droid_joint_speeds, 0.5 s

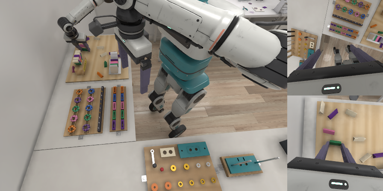R joints 97 49 -123 61 -89 83 -46, 493 -530 878, -21 -32 -92, -85 53 0, 49. L joints 127 30 -99 94 -58 98 -117, 423 123 1168, 0 0 -100, 0 -100 0, 128. Torso joints 385. Base. Camera 569 419 1532, -30 -47 -83, -86 52 2

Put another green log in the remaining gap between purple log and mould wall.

[0.45, 0.44, 0.18, 0.54, 0.09, 0.22, -0.02, 0.65, 0.00, 0.00, 0.00, 0.00, 0.00, 0.00, 0.00, 0.00, 0.000, 0.000, 0.000, 0.000]
